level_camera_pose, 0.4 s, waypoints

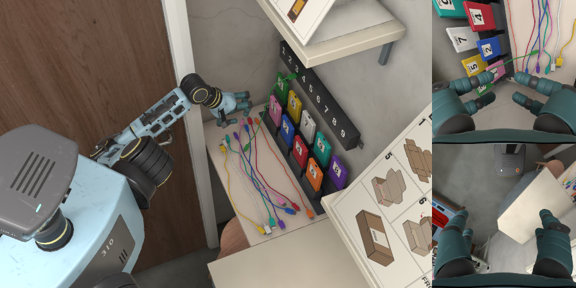R -129 675 122, 0 100 0, 49 0 87, 112, tips 19 -66 131, 19 66 131, -19 66 131, -19 -66 131. L 18 1026 881, 59 78 22, -79 61 -7, 26, tips 19 21 109, 19 -21 109, -19 -21 109, -19 21 109. Base. Camera 1240, -5 80 60, 100 6 0
R468669280500600500549500587112t500500500i500500500m500500500r500500500 L504757470559578522421561493026t500500500i500500500m500500500r500500500 B500500500

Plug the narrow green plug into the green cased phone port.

L501773469565571526434537565026
